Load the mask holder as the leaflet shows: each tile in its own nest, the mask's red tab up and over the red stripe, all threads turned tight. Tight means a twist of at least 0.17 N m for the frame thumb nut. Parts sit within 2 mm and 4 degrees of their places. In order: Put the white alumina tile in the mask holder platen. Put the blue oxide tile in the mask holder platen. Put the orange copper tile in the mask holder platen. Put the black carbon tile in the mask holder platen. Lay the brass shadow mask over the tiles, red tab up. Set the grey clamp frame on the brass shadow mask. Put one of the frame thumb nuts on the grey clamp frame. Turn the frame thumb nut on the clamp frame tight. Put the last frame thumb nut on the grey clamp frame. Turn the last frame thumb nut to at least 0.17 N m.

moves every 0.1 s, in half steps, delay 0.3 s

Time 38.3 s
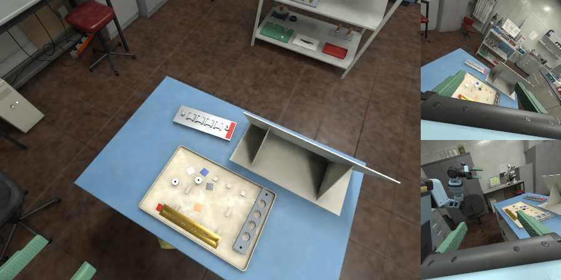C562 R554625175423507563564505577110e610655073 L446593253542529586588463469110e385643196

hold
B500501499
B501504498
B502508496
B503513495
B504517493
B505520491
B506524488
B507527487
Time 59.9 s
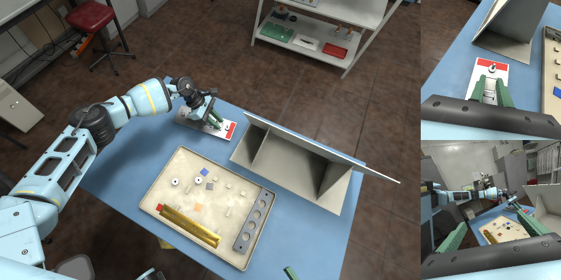C562 R525625238448507585585505552110e545655123 L510688366562574475462500407024e419630330

hold
hold
L502494500
L502486500
L500474494500498500500
L496462486500492500500
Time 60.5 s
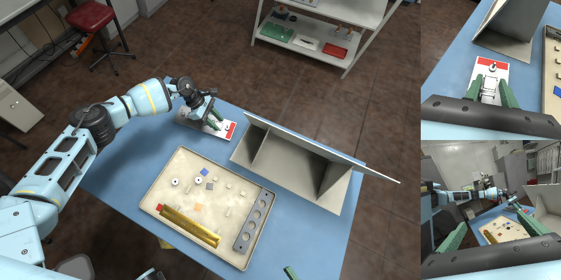C562 R525625238448507585585505552110e545655123 L510688366561575475462500407037e419630330

L491458474500484502500
L487460460500476502500
L486470453500470502504
L486478453500466504500
L489484456500464504500
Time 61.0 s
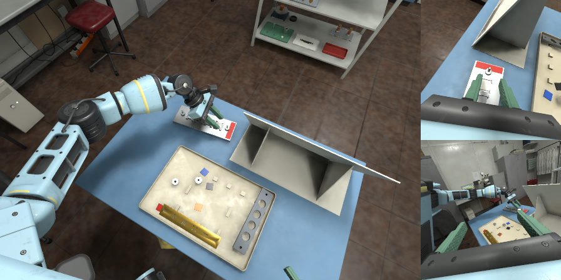C562 R525625238447507585585505552110e545655123 L509680362562576481471500404037e408625331

L489488458500464504500
L489494460498464504500
L489496460498464504500
L487500460498464506500
L487500462498464506500
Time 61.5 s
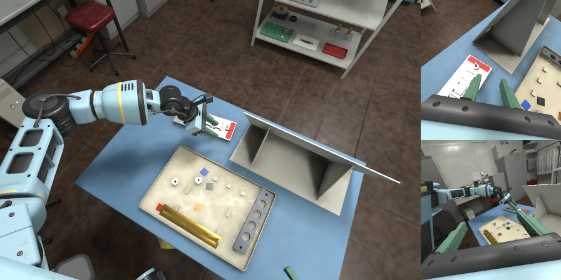C562 R525625238447507585585505552110e545655123 L505675350563578503503501400041e395618331

L489502462498464504500e504496502
L491502464498464504500
L489502464498462504500
L487506460496462504500
L487512458496464504500
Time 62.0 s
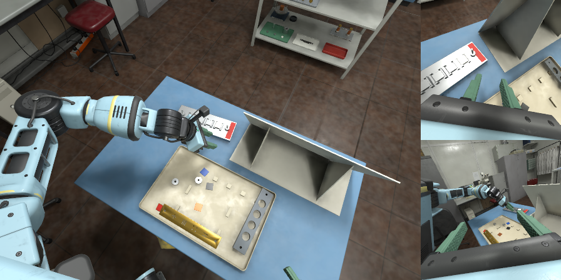C562 R525625238447507585585505552110e545656124 L502675340556580522536501407041e395617331

L487518456498466504500
L485526455498468504500
L485536455498474504500
L489540464498484502500
L493538474500492502500
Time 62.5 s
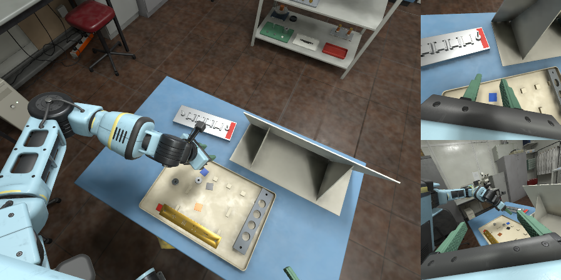C562 R525625238448507585585505552110e545656124 L498678328543582537565500424041e402623331

L494528486
L498516494500498500500
hold
L500502500
hold
